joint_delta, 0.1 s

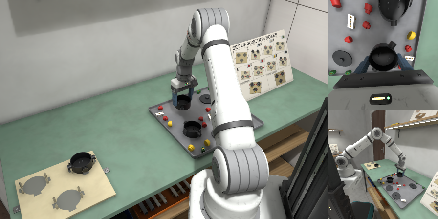R joints 74 49 86 0 44 -23, 227 -593 85, 0 -1 -100, 78 63 0, 78. Torso joints 545. Base. Camera 189 457 824, 9 -79 -60, -99 -12 0

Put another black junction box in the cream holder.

R456467551502486447497 B500500500
